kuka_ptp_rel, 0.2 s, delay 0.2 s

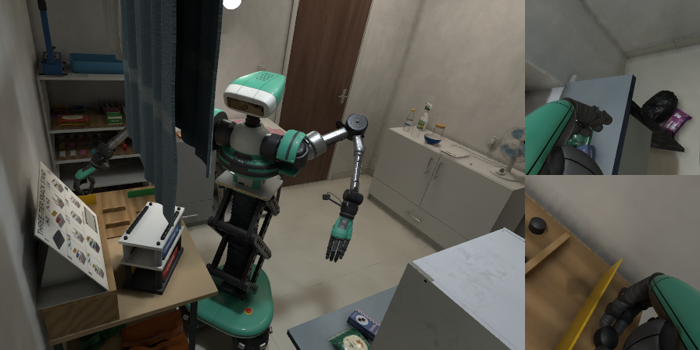R joints 60 101 -94 83 82 -19 28, 338 -690 68, -1 -1 -100, 84 -55 0, 17, tips 16 31 125, 24 63 125, 6 63 125, -10 41 60, -21 40 54. L joints 61 147 -99 135 113 -20 -32, 172 482 151, -5 0 -100, -100 -1 5, 96, tips 15 12 123, 21 -106 124, 4 -106 125, -13 -107 122, -28 -104 102. Torso joints 314. Base. Camera 1298 556 1014, -83 -31 -47, -41 90 13

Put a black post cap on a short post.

R: PTP_REL {A1 3.98, A2 3.71, A3 1.52, A4 6.07, A5 -4.35, A6 -5.70, A7 3.30}
R: GRIP(2.6)
L: PTP_REL {A1 0.00, A2 -0.11, A3 -0.12, A4 -0.08, A5 -0.04, A6 0.08, A7 -0.03}
